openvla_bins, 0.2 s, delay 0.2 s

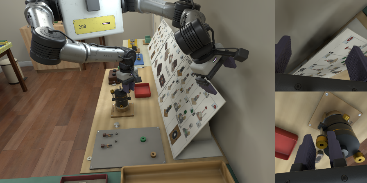R -44 -15 931, 5 84 53, -75 39 -54, 23. L 256 -45 582, 64 58 51, -62 78 -10, 94. Base. Camera 1415, -5 -85 -53

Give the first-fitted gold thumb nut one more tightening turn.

128 128 128 130 153 144 1 128 128 128 128 128 128 255 128 128 128
